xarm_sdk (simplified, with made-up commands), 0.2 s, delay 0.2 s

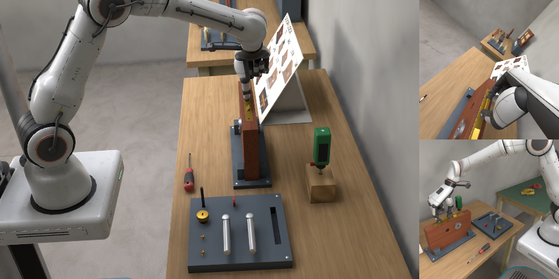R 565 399 233, 1 -6 -100, 4 100 -5, 16, tips 21 41 176, 21 91 177, 9 64 89, -14 61 80, -31 59 72. Base. Camera 504 -978 1021, -4 82 -57, 100 0 -8
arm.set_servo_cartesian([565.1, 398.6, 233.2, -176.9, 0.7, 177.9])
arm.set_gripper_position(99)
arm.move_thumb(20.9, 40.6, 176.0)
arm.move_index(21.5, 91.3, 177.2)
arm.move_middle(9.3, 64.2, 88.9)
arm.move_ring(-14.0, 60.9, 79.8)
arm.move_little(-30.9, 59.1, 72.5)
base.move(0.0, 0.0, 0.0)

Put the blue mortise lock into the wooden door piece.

arm.set_servo_cartesian([564.8, 398.1, 232.2, -176.4, 0.6, 178.0])
arm.set_gripper_position(130)
arm.move_thumb(20.9, 36.8, 176.3)
arm.move_index(21.3, 94.8, 177.7)
arm.move_middle(9.3, 63.4, 89.2)
arm.move_ring(-14.2, 61.3, 79.5)
arm.move_little(-30.2, 58.7, 72.9)
base.move(0.0, -0.1, 0.0)
